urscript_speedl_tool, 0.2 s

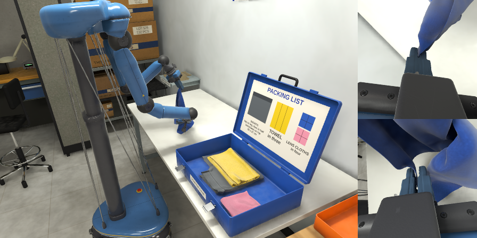R -58 771 1557, -42 58 70, 91 30 29, 8. L -20 540 1619, 46 88 10, -80 36 48, 2. Base. Camera 850, -3 43 90, 100 7 0

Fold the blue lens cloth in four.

speedl(in_tool([0.000, 0.000, 0.000, 0.00, 0.00, 0.00]), a=5) # right
rq_move(231) # right
speedl(in_tool([0.000, 0.000, 0.000, 0.00, 0.00, 0.00]), a=5) # left
rq_move(246) # left
set_base([0.000, 0.000, 0.00])
